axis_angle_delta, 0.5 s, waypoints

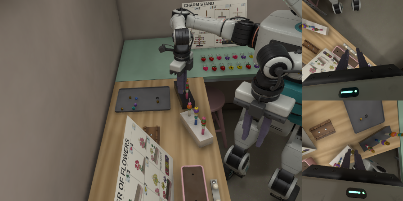R 321 -372 166, 0 -1 -100, -99 -17 0, 15. L 520 20 298, 0 0 -100, 0 100 0, 30. Base. Camera 1020 138 864, -53 -54 -66, -66 75 -9

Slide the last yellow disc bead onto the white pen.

right position: 1.8 4.7 2.3; rotation: 0.02 0.03 -1.00 10.0; gripper: 0.0
left position: 0.0 0.0 0.0; rotation: -1.00 0.09 -0.01 0.3
base: 0.1 0.1 -0.1
